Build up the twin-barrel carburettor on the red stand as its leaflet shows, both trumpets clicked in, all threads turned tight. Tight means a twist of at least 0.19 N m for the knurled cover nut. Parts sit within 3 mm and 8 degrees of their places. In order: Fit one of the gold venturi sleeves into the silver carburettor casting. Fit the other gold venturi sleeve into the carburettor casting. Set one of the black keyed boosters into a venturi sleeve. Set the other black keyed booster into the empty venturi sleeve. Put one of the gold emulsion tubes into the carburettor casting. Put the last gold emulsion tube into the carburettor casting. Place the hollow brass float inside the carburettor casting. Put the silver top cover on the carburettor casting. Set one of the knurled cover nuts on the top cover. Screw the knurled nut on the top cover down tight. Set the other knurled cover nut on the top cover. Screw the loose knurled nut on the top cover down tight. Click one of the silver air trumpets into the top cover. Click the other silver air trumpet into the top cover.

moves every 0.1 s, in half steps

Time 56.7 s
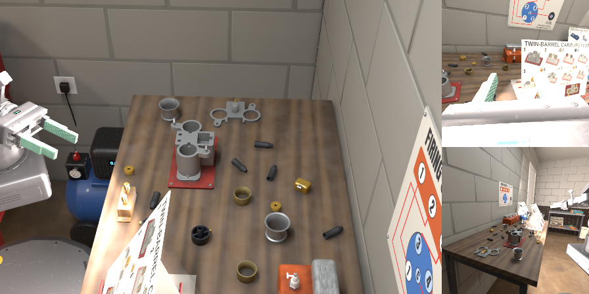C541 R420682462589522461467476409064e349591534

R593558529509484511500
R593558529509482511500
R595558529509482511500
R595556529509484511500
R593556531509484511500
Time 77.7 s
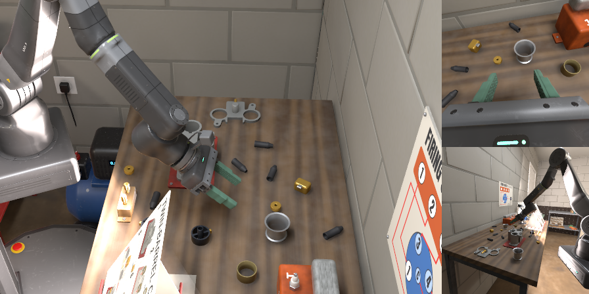C541 R506728469574565483479499402065e419609507

R526522413496558499500
R520518418496558497500
R511516421496556497500
R506514430497552495500
R501512437497550494500
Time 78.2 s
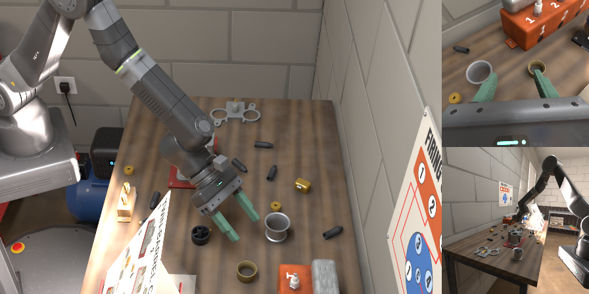C541 R511733448558562447434498425065e429617504

R496510443495550493500
R489510448495548493500
R489508462495538493500
R491504477497526495500
hold
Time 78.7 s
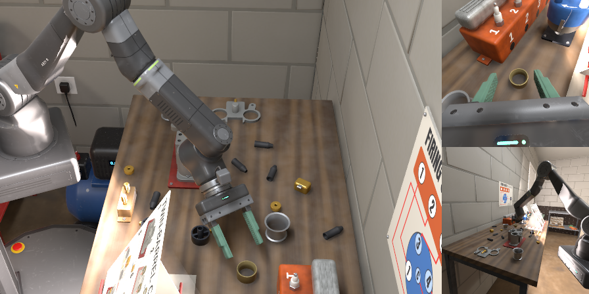C541 R509736438540558429413500451065e436624503

R496498497500504500500
hold
hold
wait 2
R496498501
hold
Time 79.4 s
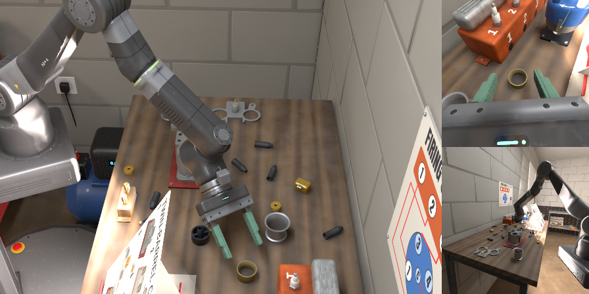C541 R509736438539558428412500452065e437624503

hold
hold
R501512492
R503528482
R505536480
R506530483
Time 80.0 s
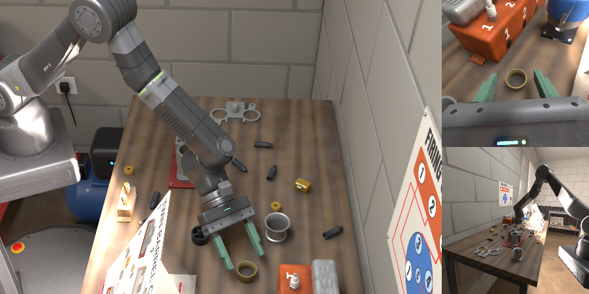C541 R510742434539558429412500452065e439628500

R506524487
R503520490
R501510494
hold
hold
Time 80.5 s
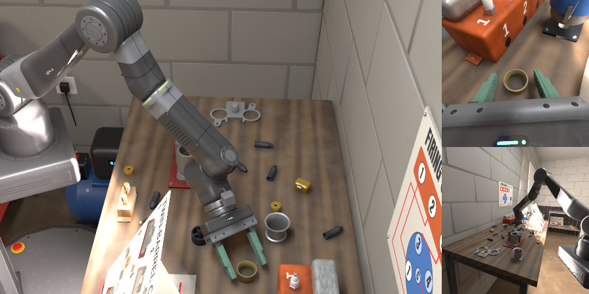C541 R511745432539558428412500452065e442632498

R496498501498500500460
R498500502498500500460
R498500502500500500460
hold
R498496500500500500460
